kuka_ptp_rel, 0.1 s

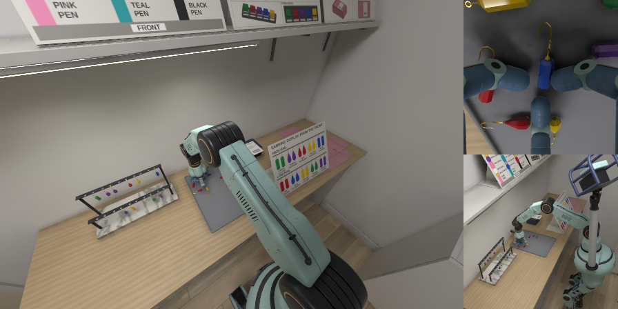R joints -4 55 72 -4 50 134, 583 35 10, -6 -5 -100, -60 -79 8, 21, tips 0 -19 133, 16 9 133, -16 9 133. Torso joints 284. Base. Camera 42 167 739, 61 -38 -70, -53 -85 0

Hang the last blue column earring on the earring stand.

GRIP(12.6)
SET_thumb({thumb_x 0.0, thumb_y 1.4, thumb_z 0.0})
SET_middle({middle_x 0.9, middle_y 0.2, middle_z 0.1})
